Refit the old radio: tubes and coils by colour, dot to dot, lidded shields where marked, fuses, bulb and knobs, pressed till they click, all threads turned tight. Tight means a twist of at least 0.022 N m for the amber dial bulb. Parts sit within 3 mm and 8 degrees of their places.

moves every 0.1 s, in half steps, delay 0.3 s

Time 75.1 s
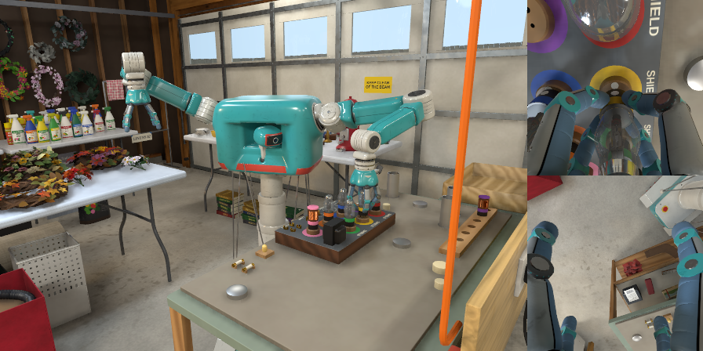C516 R386550587500600501592500462126t500427623i572500623m500572623r428500623e366509656 L571615540500600500600500498024t500518622i517500622m500481623r479500623e626540582

Lt499474483i469500478m496538472
L500504500t499474483m496538472
L500512500t499474483m496538472
L502520501t499474483m496538472
L502522501t499474483m496538472
L502530501500500500500t499471480i465500473m496541467r543500463
L502534501t500468476i460500464m500544461
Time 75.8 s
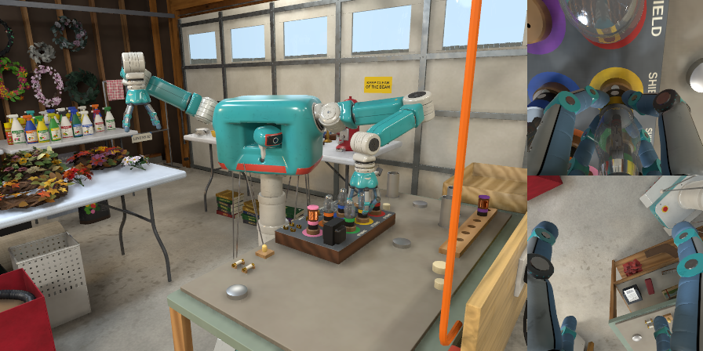C516 R386550587500600501592500462126t500427623i572500623m500572623r428500623e366509656 L571617540500600499600500498024t500518622i517500622m500481623r479500623e626541582

L502528501t500465472i458500458m500546455r545500457
L502518501i458500459
L502508501m500545456
L500498500
L500492500
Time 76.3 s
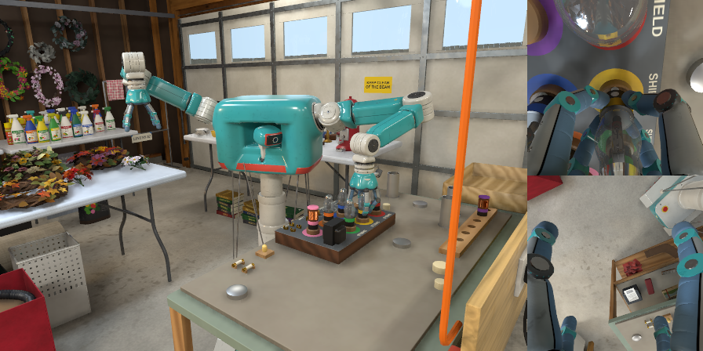C516 R386550588500600500592500462126t500427623i572500623m500572623r428500623e366509656 L571617540500600497600500497023t500518622i516500621m500481622r479500622e626541582

hold
Lt500468476i461500464m500543461r543500462
Lt500466473i458500459m500545456r546500457
hold
Lt500480489i474500483m500529482r529500483
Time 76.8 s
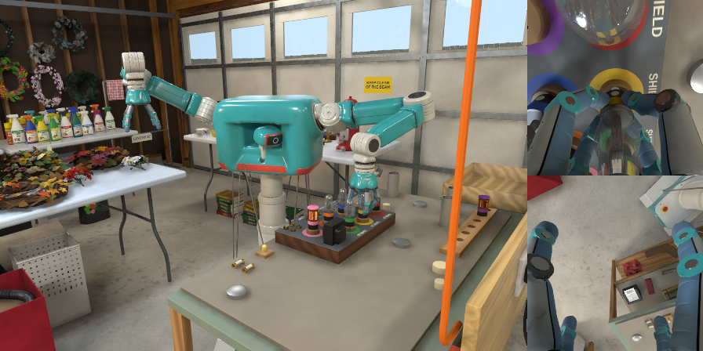C516 R386550587500600501592500462126t500427623i572500623m500572623r428500623e366509656 L571617540500600499600500497023t500518622i516500621m500481623r479500622e626541582

Lt500501500i499500500m500501500r501500500
L500496500t500501500i501500500m500499500r499500500
L502498501t500502500i502500500m500498500r498500500
Lt500503499i502500499m500498499r497500499
Lt500508500i508500500m500492500r493500500
L499488502t500513500i515500500m500485499r488500500
L499468502i513500501m500488500r491500500
L501440503t500506500m500493500
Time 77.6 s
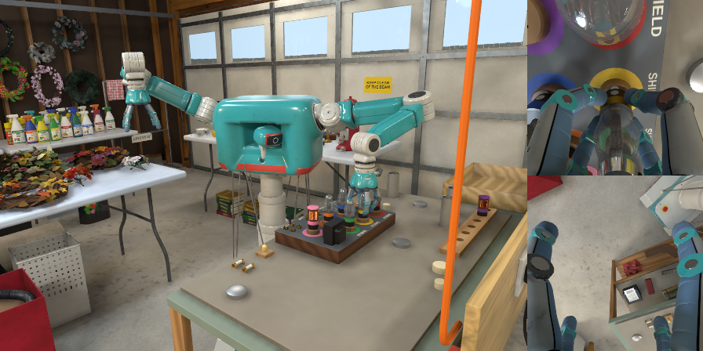C516 R386550587500600501592500462126t500427623i572500623m500572623r428500623e366509656 L571617540499600499600501497030t500521623i520500622m500478623r476500623e627541582

L501412503
L505392503500498500500
L516382505500496500500
L544400509500490500500
L582438517500480500500
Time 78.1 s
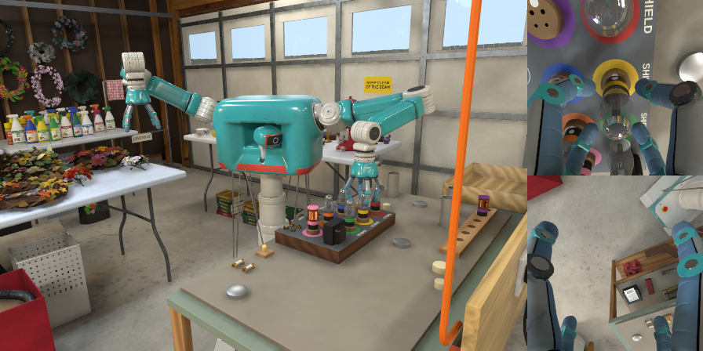C516 R386550587500600501592500462126t500427623i572500623m500572623r428500623e366509656 L571605540500600499600500498055t500534623i534500623m500465623r466500623e627535584

L609478522502474501500e492412594
L621506522502470501500e488434582
L624522522500470500500e488454564
L625528523501470498500
L622526525501470498500
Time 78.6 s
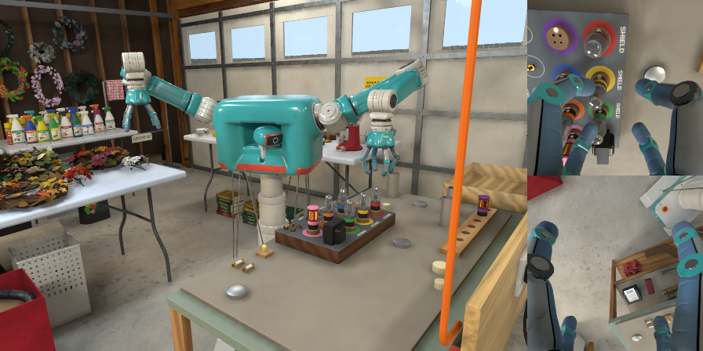C516 R386550588500600501592500462126t500427623i572500623m500572623r428500623e366509656 L586585543500600499599501511056t500534623i534500623m500465623r466500623e626514602

L623526526500470500500
L623524523500470500500
L623524523501470498500
L621526522501470498500
L620526524500470500500
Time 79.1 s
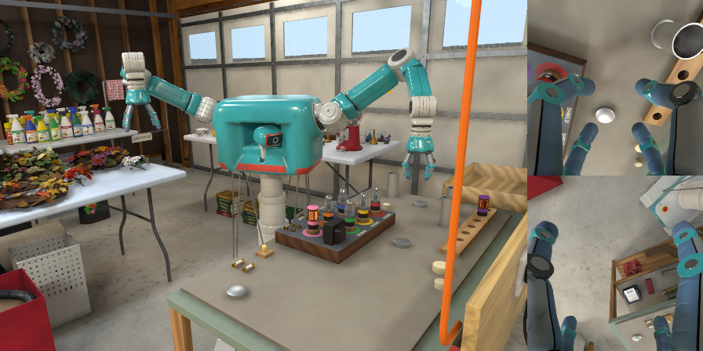C516 R386550587500600501592500462126t500427623i572500623m500572623r428500623e366509656 L619592549499600499592501539056t500534623i534500623m500465623r466500623e623506614

L620526524500470500500
L623524523501470498500e520536480
L616526522501472498500
L609528522500474500500
L586530517500480500500
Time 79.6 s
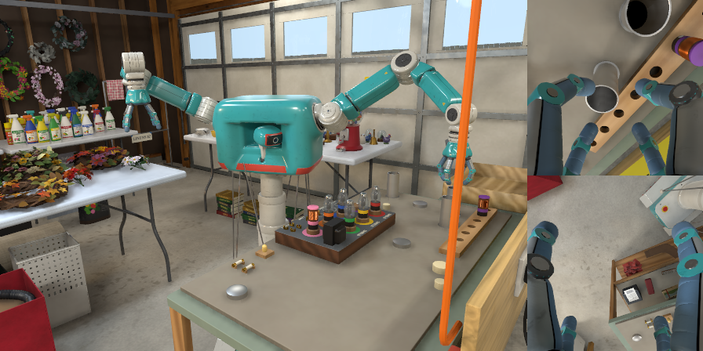C516 R386550587500600501592500462126t500427623i572500623m500572623r428500623e366509656 L652600556499600500578501563056t500534623i534500623m500465623r466500623e626509612

L555528511499486497500
L527522506
hold
hold
hold
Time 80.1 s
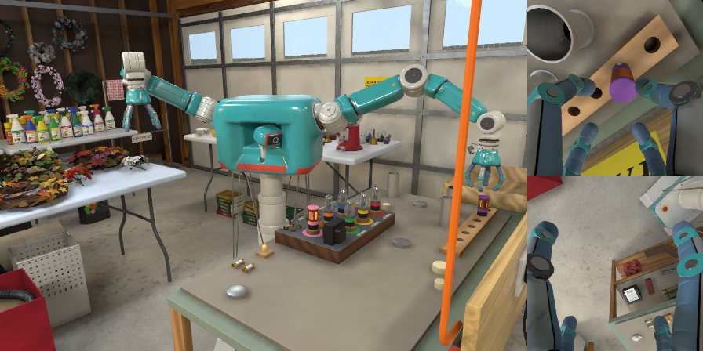C516 R386550587500600501592500462126t500427623i572500623m500572623r428500623e366509656 L677608560499600500563500578056t500534623i534500623m500465623r466500623e630521604

hold
L500508500t500497500i496500500m500504500r504500500
L500522500t500496500i495500500m500505500r505500500
L499540502t500496500i495500500m500505500
L501552503t500496500i495500500m500505500r505500500
L499558502t500496500i495500500m500505500r505500500
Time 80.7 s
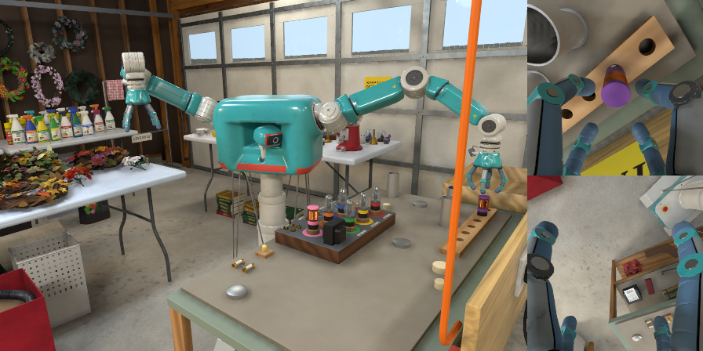C516 R386550587500600501592500462126t500427623i572500623m500572623r428500623e366509656 L678610561500600500562500578054t500534623i533500623m500466623r466500623e630522603

L499556502500502500500t500496500i495500500m500505500
L501544503t500496500i495500500m500505500r505500500
L502528501t500496500i495500500m500505500r505500500
L499512502t500496500i495500500m500505500
Lt500496500i495500500m500505500r505500500
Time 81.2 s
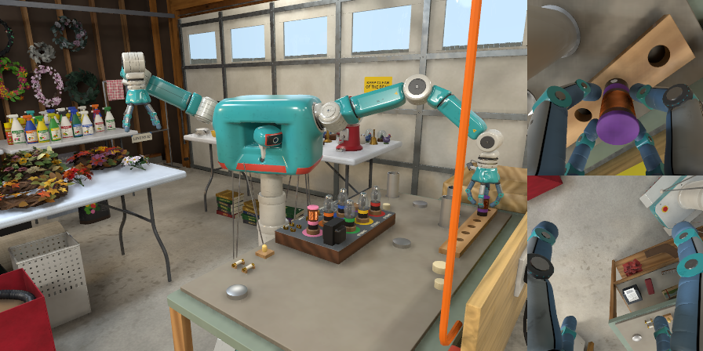C516 R386550587500600501592500462126t500427623i572500623m500572623r428500623e366509656 L678624561500600500563500578040t500527623i526500623m500473623r474500623e631528598

L500498500t500496500i495500500m500505500r505500500
Lt500498500i499500500m500505500r499500500
Lt500494497i489500495m500510495r511500495
Lt500479488i469500480m500529481r531500481
Lt500468477i458500462m500541462r543500463
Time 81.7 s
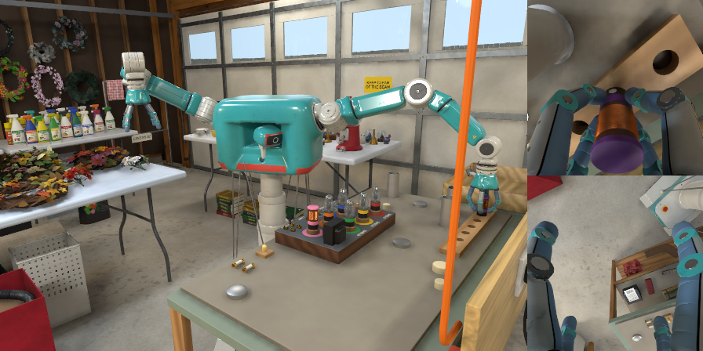C516 R386550587500600501592500462126t500427623i572500623m500572623r428500623e366509656 L678628561500600500563500578029t500522623i520500624m500480623r479500624e631531596

Lt500466473i456500456m500543457r544500457
L500498500t500467474i457500457m500542459r544500458
Lt500468475i457500458
Lr543500459
hold
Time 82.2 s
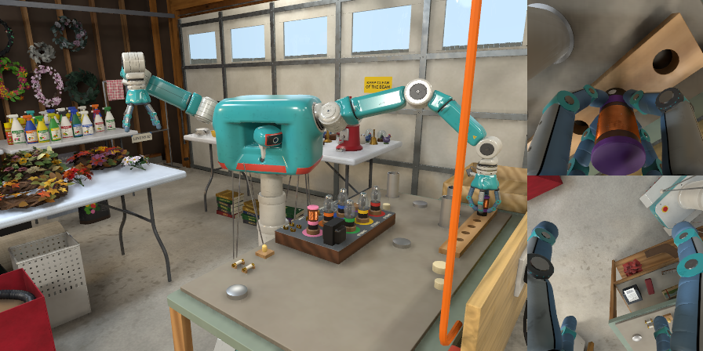C516 R386550587500600501592500462126t500427623i572500623m500572623r428500623e366509656 L678628561500600500563500578024t500520622i518500622m500482622r481500622e631531596

hold
L499478502
L499456502
L501436503
L502426501
L502420501
L499424502
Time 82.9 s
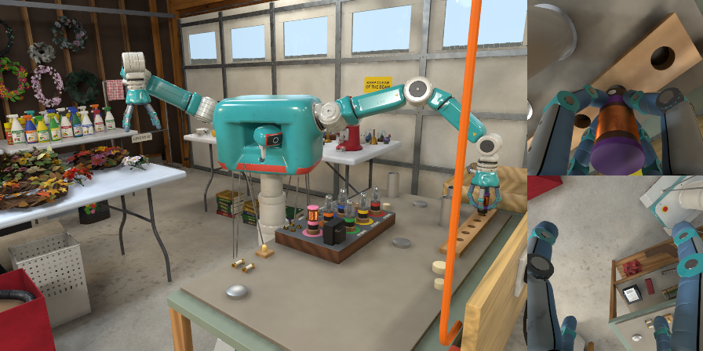C516 R386550587500600501592500462126t500427623i572500623m500572623r428500623e366509656 L678624561500600500563500578024t500519621i518500622m500482622r481500622e631528598

L499462502
L502504501
L502516501
hold
hold
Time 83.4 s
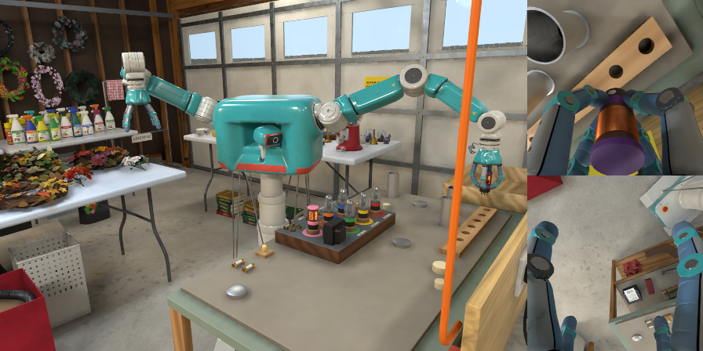C516 R386550588500600501592500462126t500427623i572500623m500572623r428500623e366509656 L678607561500600500563500578024t500519621i518500622m500482622r481500622e630520604

hold
R506498499 L507498497
B490497503
B476497506
L504496512 B467499500
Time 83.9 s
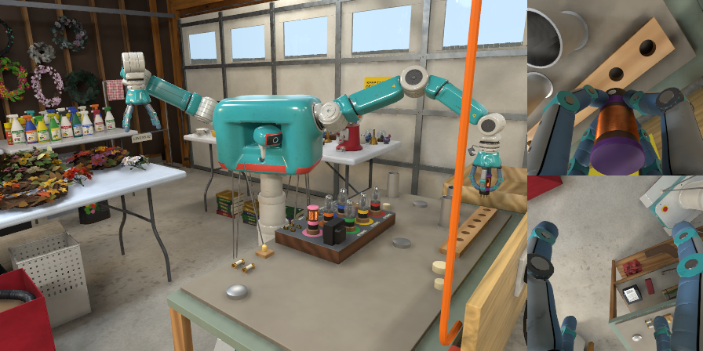C516 R386550588500600501592500462126t500427623i572500623m500572623r428500623e366509656 L678609561500600500563500578024t500519621i518500622m500482622r481500622e630521603

R503490514499502502500 B469500494
B481500495
R496504488
hold
hold
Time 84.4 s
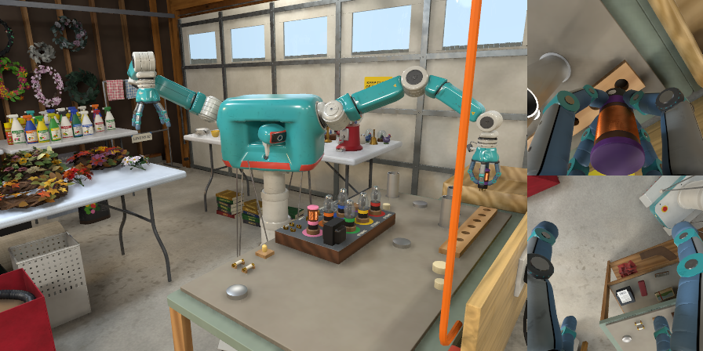C516 R393549596500600500593500464126t500427623i572500623m500572623r428500623e370509662 L686609579500600500560500580024t500519621i518500622m500482622r481500622e636521618

hold
hold
hold
L491482496500502500500
L478466500500506500500
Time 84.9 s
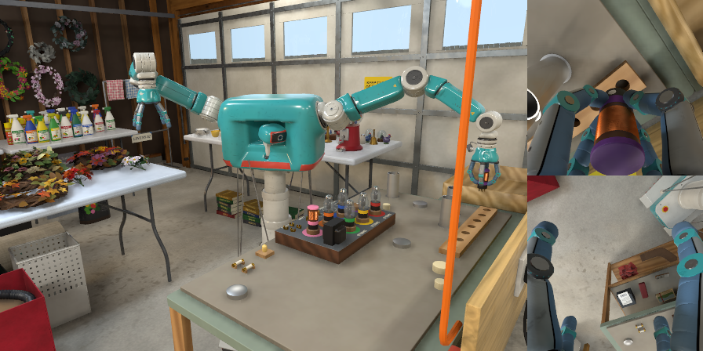C516 R393550597500600501593501463126t500427623i572500623m500572623r428500623e370509665 L685609578500600500561500579024t500519621i518500622m500482622r481500622e636521618

L447456500500514500500
L412458494500524500500
L390462489500530500500
L378468488500532500500
L374474490500534500500e476460532
